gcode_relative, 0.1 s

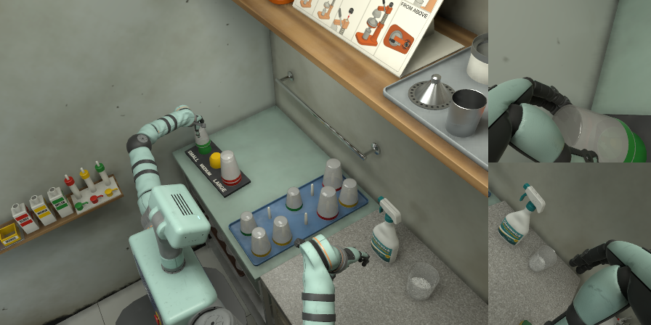R 410 -297 439, 0 0 -100, 100 0 0, 81, tips 13 -10 103, 18 89 104, 3 90 105. L 415 750 137, 0 0 -100, -62 -78 0, 48, tips 12 -10 105, 18 -70 105, 4 -70 106. Base. Camera 5 -737 1478, 26 64 -72, 87 -48 -12

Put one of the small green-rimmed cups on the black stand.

T2 G91 G1 X0.0 Y-0.4 Z-13.6 A0.0 B0.0 C0.0 S32.7
T2 M100 (thumb) 0.0 0.9 0.0
